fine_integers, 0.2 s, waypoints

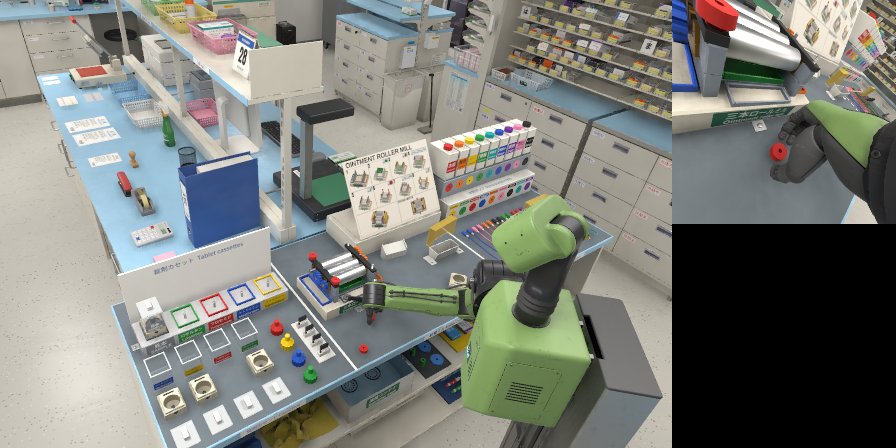R 348 -458 25, 0 -1 -100, -12 -99 2, 42, tips 14 18 124, 24 75 125, 6 75 125, -10 40 66. Base. Camera 326 689 1209, 11 -80 -58, -98 -18 5
34779,-45753,2483,31213,-1840,-62,4199,1443,1847,12435,2403,7548,12530,596,7545,12541,-994,4035,6597,0,0,0

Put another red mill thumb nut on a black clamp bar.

34758,-45627,1666,31260,-1842,-16,4227,1455,1822,12437,2401,7555,12528,593,7552,12538,-993,4035,6607,27,0,-2
